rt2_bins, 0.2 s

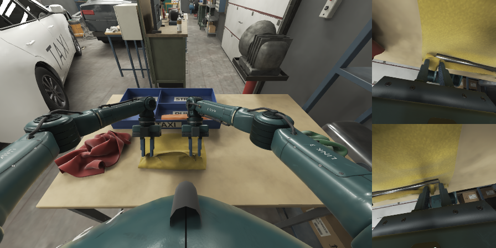R 430 -39 31, -67 -1 -74, 1 -100 0, 25. L 426 163 33, -68 0 -73, 0 -100 0, 24. Base. Head 0 45. Camera 111 0 526, 71 0 -71, 0 -100 0

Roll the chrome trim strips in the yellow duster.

0 128 123 129 128 124 128 164 128 134 129 127 122 128 164 128 128 128 128 128
